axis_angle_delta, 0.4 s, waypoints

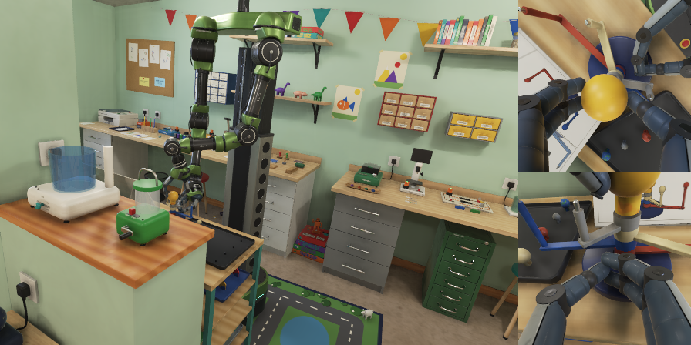R 356 27 794, 86 35 -37, 38 -93 0, 0, tips 0 -3 144, 12 5 146, -12 5 146. L 405 19 881, 20 -16 -97, -78 57 -25, 41, tips 0 30 145, 12 -28 146, -12 -28 146. Base. Camera 1191 1171 1443, -74 -61 -29, -66 75 11

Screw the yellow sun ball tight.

right position: 0.0 -0.1 -0.3; rotation: -0.29 0.95 -0.14 0.5; gripper: 0.1; thumb: 0.0 0.1 0.0; index: 0.0 -0.1 0.0; middle: 0.0 -0.1 0.0
left position: 0.2 0.1 0.0; rotation: 0.01 -0.01 -1.00 59.9; gripper: 2.7; thumb: 0.0 -1.1 -0.2; index: 0.0 0.7 -0.1; middle: 0.0 0.7 -0.2
base: 0.0 0.0 0.0
